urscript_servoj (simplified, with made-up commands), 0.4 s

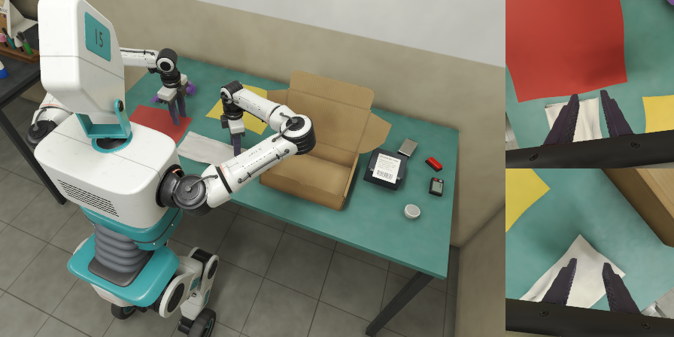R joints 109 40 -109 109 -78 80 -62, 428 -167 52, 0 0 -100, -79 -61 0, 46. L joints 105 26 -100 96 103 -86 -22, 459 90 77, 0 0 -100, 100 1 0, 39. Torso joints 258. Base. Camera -360 -579 1018, 58 25 -77, 40 -91 1
right: servoj([1.9106, 0.7033, -1.8953, 1.9068, -1.3606, 1.3966, -1.0845])
right: rq_move(163)
left: servoj([1.8323, 0.4594, -1.7395, 1.6700, 1.7997, -1.4950, -0.3756])
left: rq_move(178)
set_torso([0.258])
set_base([0.000, 0.000, 0.0000])

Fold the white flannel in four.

right: servoj([1.9002, 0.7139, -1.8778, 1.9258, -1.3702, 1.4053, -1.3501])
right: rq_move(169)
left: servoj([1.8543, 0.5131, -1.7466, 1.6192, 1.8152, -1.5250, -0.4789])
set_base([0.000, 0.000, 0.0001])
